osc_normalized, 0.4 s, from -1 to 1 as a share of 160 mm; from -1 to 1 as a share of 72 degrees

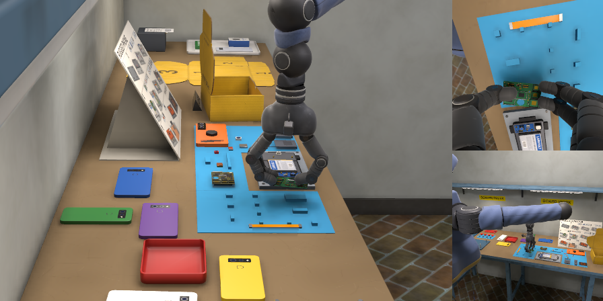R 703 -226 44, 0 0 -100, 100 7 0, 36, tips 0 -30 158, 15 28 160, -15 29 160. Base. Camera 514 1229 622, 20 -92 -33, -97 -22 3

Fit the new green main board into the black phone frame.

[0.137, -0.518, 0.002, 0.001, -0.002, 0.071, 0.72, 0.000, 0.000, 0.000, 0.000, 0.000, 0.000, 0.000, 0.000, 0.000, 0.000, 0.000, 0.000]
